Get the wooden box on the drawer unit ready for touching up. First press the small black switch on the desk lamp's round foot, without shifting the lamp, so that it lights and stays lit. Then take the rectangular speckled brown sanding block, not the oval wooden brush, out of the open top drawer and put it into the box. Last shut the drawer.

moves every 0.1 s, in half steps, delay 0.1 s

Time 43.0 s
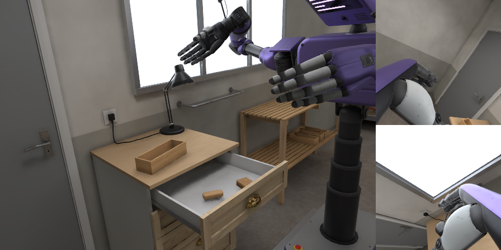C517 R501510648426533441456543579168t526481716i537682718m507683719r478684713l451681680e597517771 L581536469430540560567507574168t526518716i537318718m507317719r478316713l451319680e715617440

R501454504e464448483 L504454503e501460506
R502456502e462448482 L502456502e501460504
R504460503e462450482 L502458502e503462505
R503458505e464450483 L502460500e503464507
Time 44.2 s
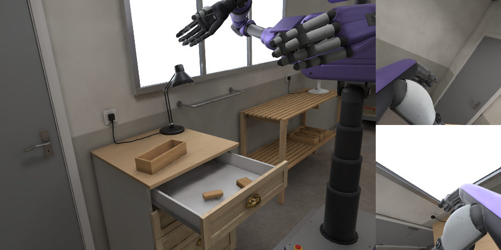C517 R501484647426533441456543579168t526481716i537682718m507683719r478684713l451681680e602484772 L581510469430539559567508574168t526518716i537318718m507317719r478316713l451319680e717590441

R504486503e464468483 L502488502e503490507
hold
R503498505 L502498502
hold
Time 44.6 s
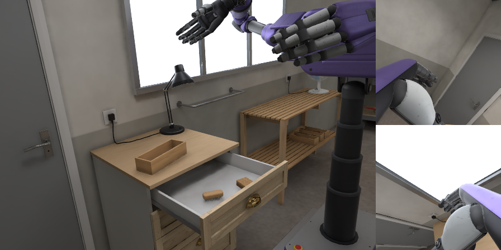C517 R501482647426533441456543579168t526481716i537682718m507683719r478684713l451681680e604478773 L581508469430540559567508574168t526518716i537318718m507317719r478316713l451319680e718587442

hold
hold
Rt512507502i501506498m500502500
Rt564546501i503526488m500516498r499507498l499501499
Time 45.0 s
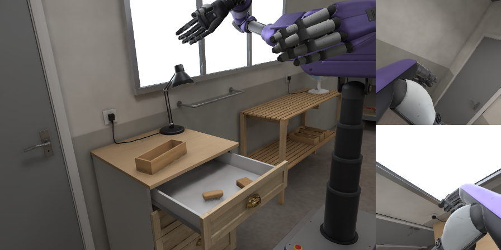C517 R501482647426533441456543579168t527482716i537683718m507683719r478684713l451681680e604479773 L581508469430539559567508574168t526518716i537318718m507317719r478316713l451319680e718587442

Rt599598476i506551470m500540492r498521493l495508495
Rt581638440i508556458m501559479r494551475l489518487
Rt510642420i506537469m501560465r493549471l483532473
Rt466597441m501530479r494538471l485527474
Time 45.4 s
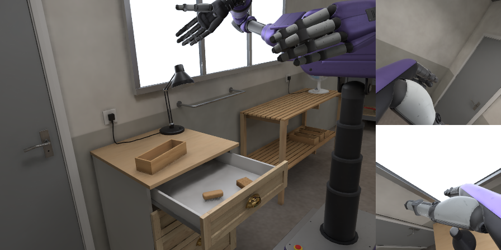C517 R501482647426533442457543579102t639611673i544738685m507740703r473726695l443691674e604478772 L581508469430539559567508574168t526518716i537318718m507317719r478316713l451319680e718587442

Rt466542475i502508491m500516485r497516486l491515484
Rt486509496i499503497m500502497l496506493
Rt498486512i488464528m498459526r501485513l498500499
Rt490462521i483402547m499374532r504413537l503461522
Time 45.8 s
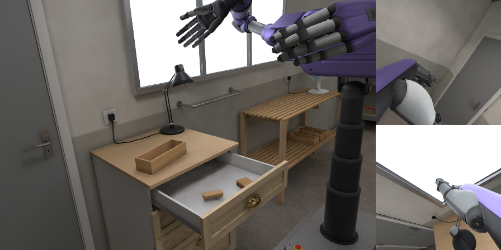C517 R501482647426533441456543579048t602677633i544743680m508761686r469750676l432709657e604478773 L581508469430539559567508574168t526518716i537318718m507317719r478316713l451319680e718587442

Rt472439518i488361534m502331469r510342499l518390513
Rt451427499i498391506m504377418r511355428l527371458
Rt454442488m503453430r508426409l520418424
Rt472467491i501483495l513479442
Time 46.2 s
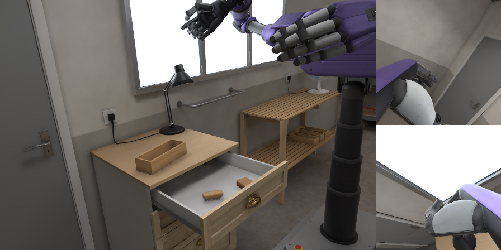C517 R501482647427532440455544578000t559601650i530593721m510579647r481574646l453573643e606479773 L581508469430539559567508574168t526518716i537318718m507317719r478316713l451319680e718587442

Rt487489495i500494498r501499485
Rt494496496m501499496r500500496l501500494
R501508506499500496500t495496496i499503501m501499496
R505522509498502488500i500502501m500499496
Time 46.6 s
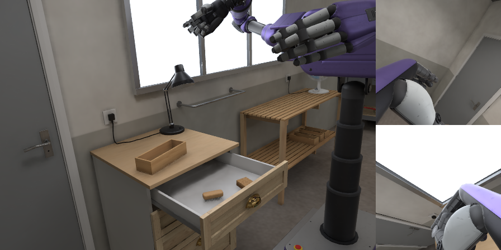C517 R501482647426533441456544579000t539579642i530584718m511576634r483570616l461568604e604479773 L580508469430539559567508574168t526518716i537318718m507317719r478316713l451319680e718587442

R506536515497504477500t499499499i500499500m500501497
R508548517497504469500
R509556518495504465500
R513558518495504465500
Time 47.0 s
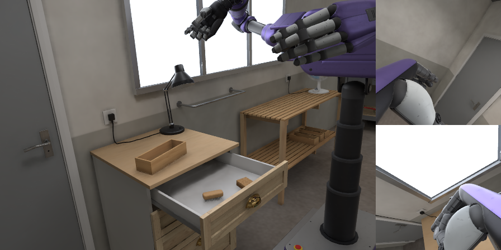C517 R503492650432544441468554578000t537577640i530584718m511576630r483570616l462568604e604478772 L581508469430539559567508574168t526518716i537318718m507317719r478316713l451319680e718587442

R518560517495504463500
R520560515495504463500
R518558513493506463500
R519558511493506463500
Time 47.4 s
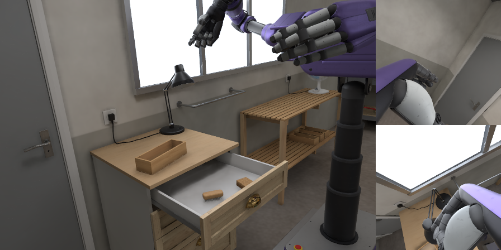C517 R507506652444558441487564575000t537577640i530584718m511576630r483570616l462568604e603479772 L581508469430539559567508574168t526518716i537318718m507317719r478316713l451319680e718587442

R521556509495506463500
R523556508495508463500
R523556506493508465500
R523558506493508465500
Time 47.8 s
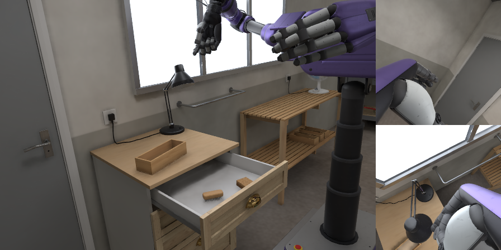C517 R512520653458568440510570571000t537577640i530584718m511576630r483570616l462568604e601478771 L581508469430539559567508574168t526518716i537318718m507317719r478316713l451319680e718587442

R523556506493510465500
R523556506491512464500
R523556506491512466500
R523556506491512468500
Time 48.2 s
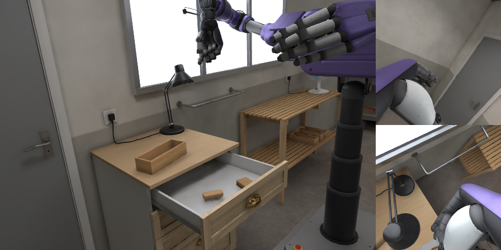C517 R518533653471572437535569563000t537577640i530584718m511576630r483570616l462568604e599478770 L581508469430539559567508574168t526518716i537318718m507317719r478316713l451319680e718587442

R523556508491514468500
R521556507491516468500
R519554509488516470500e458516486
R517556509488518472500e461518488
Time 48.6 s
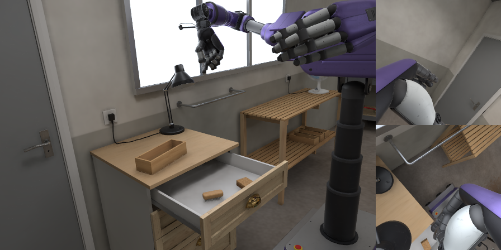C517 R523546653481573434558562552000t537577640i530584718m511576630r483570616l462568604e599478770 L581508469430539559567508574168t526518716i537318718m507317719r478316713l451319680e718587442

R515556510490522474500e463516488
R513558510489524476500
R507558509489524478500
R502556510489526480500
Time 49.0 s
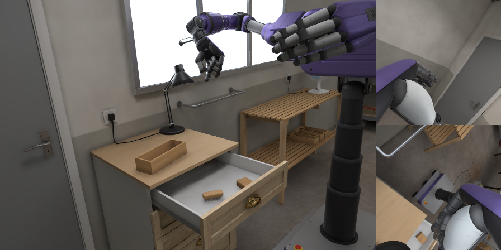C517 R525559654483569430578553534000t537577640i530584718m511576630r483570616l462568604e601478771 L581508469430539559567508574168t526518716i537318718m507317719r478316713l451319680e718587442

R498554512489528482500
R496554512488530484500
R494552511490530486500
R492552513492532489500
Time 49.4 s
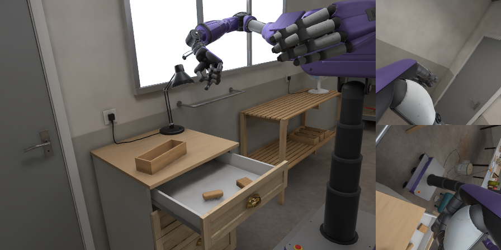C517 R524571655476565428590543510000t537577640i530584718m511576630r483570616l462568604e604478772 L581508469430539559567508574168t526518716i537318718m507317719r478316713l451319680e718587442

R490550515493534491500
R490546515493534493500
R489540517495536495500e496510501
R489540517496536497500
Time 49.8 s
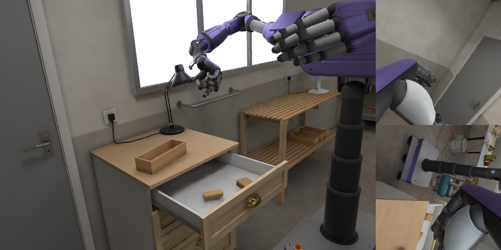C517 R520582658463563432592535483000t537577640i530584718m511576630r483570616l462568604e608478774 L581508469430539560567507574168t526518716i537318718m507317719r478316713l451319680e718587442

R487538518498536498500
R487534518500536498500
R487532520500536498500
R485530522502536498500
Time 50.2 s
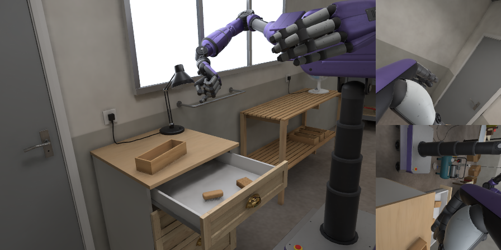C517 R515591662446563444584533457000t537577640i530584718m511576630r483570616l462568604e613476775 L580508469430539559567507574168t526518716i537318718m507317719r478316713l451319680e718587442

R485530522504536499500
R480528523506534499500
R478528525506534499500
R476526527506536499500
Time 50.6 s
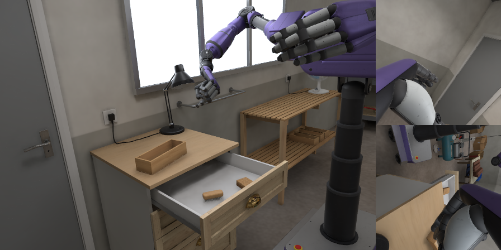C517 R509599668434566464569533436000t537577640i530584718m511576630r483570616l462568604e615471774 L581508469430539559567508574168t526518716i537318718m507317719r478316713l451319680e718587442

R474524524508532499500e442472471
R474522522508528499500e434474468
R473520520506524499500e423466458
R473520518506520499500e416462451
